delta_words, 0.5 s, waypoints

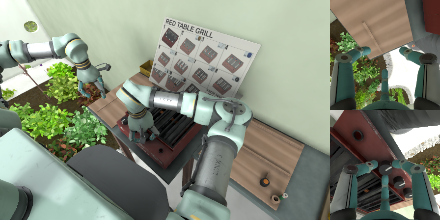R -120 578 351, 0 100 0, -94 0 33, 39, tips 0 -27 146, 24 13 146, -23 14 146. L -365 536 581, 0 100 0, 78 0 -62, 74, tips 0 45 147, 39 -22 146, -39 -23 146. Base. Camera 676, -5 77 64, 100 7 0

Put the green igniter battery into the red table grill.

R up 14 ccw 1 open 4t500498501i501501501m497501501 L right 0 tipaway 0 close 1t500500500i501500501m500499500 B500500500
